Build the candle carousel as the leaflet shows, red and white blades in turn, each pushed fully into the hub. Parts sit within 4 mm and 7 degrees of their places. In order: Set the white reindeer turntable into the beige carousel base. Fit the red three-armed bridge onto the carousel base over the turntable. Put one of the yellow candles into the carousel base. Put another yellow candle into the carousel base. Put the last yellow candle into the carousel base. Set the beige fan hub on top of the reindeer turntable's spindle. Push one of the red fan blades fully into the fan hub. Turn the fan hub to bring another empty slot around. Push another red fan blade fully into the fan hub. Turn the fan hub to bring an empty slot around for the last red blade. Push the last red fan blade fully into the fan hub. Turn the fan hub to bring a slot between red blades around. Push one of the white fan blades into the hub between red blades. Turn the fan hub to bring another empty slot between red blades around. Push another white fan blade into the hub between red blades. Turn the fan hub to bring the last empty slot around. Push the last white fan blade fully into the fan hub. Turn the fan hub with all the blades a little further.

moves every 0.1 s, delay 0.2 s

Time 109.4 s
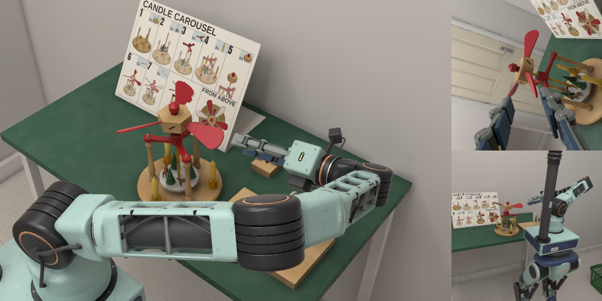C541 R516693481424529558554578531040e514637383

R501469495490499486500
R495469500490499485500
R490471505490498485500
R486473511490498485500e469462517
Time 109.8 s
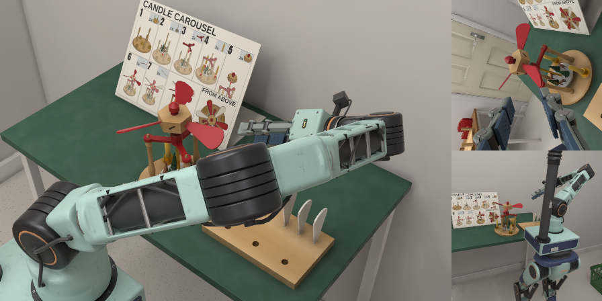C541 R517682478431551551568570522040e502617387

R481476517490498485500
R478481520490499486500
R475487524490499486500
R471493527490499485500
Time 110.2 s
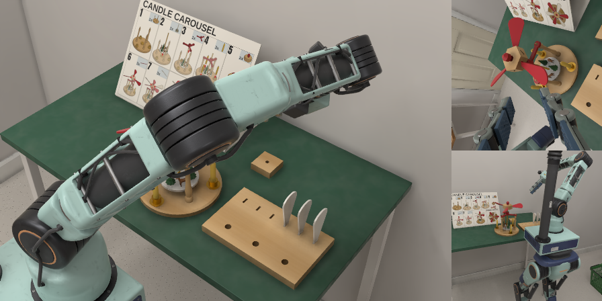C541 R510669485447575539584553513040e487601396

R468500529490499485500
R467507530491499485500
R467514532491499486500
R466520531490499486500
